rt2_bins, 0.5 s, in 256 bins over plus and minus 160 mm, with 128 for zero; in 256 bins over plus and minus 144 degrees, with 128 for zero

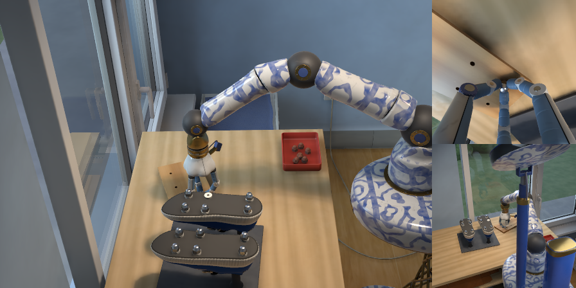R 653 -55 31, 0 1 -100, -44 90 0, 12, tips 0 -14 146, 12 7 146, -13 8 145. Base. Camera 473 1354 1278, 7 -80 -60, -100 -5 -6

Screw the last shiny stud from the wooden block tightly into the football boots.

0 151 127 128 128 128 128 255 128 128 128 128 128 128 128 128 128 128 128 128
